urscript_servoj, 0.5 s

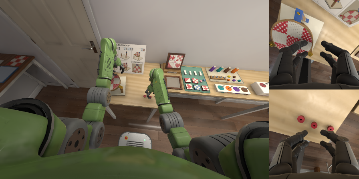R joints -13 -9 61 48 128 137 -149, 480 -110 933, -11 -4 -99, 35 -94 0, 34, tips 19 -25 147, 18 25 147, -18 25 147, -18 -25 146. L joints 2 10 67 36 130 139 -117, 602 199 1072, 9 -5 -99, 44 -89 8, 37, tips 18 26 146, 18 -26 147, -18 -26 147, -18 26 147. Torso joints 819. Base. Camera 102 8 1649, 51 5 -86, 10 -99 0
servoj([-0.2260, -0.1536, 1.0656, 0.8427, 2.2253, 2.3858, -2.6030]) # right
rq_move(186) # right
set_thumb([0.019, -0.025, 0.147]) # right
set_index([0.018, 0.025, 0.147]) # right
set_middle([-0.018, 0.025, 0.147]) # right
set_ring([-0.018, -0.025, 0.146]) # right
servoj([0.0276, 0.1772, 1.1680, 0.6321, 2.2750, 2.4180, -2.0423]) # left
rq_move(181) # left
set_thumb([0.018, 0.026, 0.146]) # left
set_index([0.018, -0.026, 0.147]) # left
set_middle([-0.018, -0.026, 0.147]) # left
set_ring([-0.018, 0.026, 0.147]) # left
set_torso([0.819])
set_base([0.000, 0.000, 0.0000])

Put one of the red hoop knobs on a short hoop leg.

servoj([-0.2259, -0.1262, 0.9921, 0.8509, 2.2751, 2.3145, -2.5532]) # right
set_index([0.018, 0.026, 0.147]) # right
set_middle([-0.018, 0.026, 0.147]) # right
servoj([0.0272, 0.1785, 1.1672, 0.6316, 2.2750, 2.4177, -2.0417]) # left
set_thumb([0.018, 0.027, 0.146]) # left
set_ring([-0.018, 0.025, 0.147]) # left
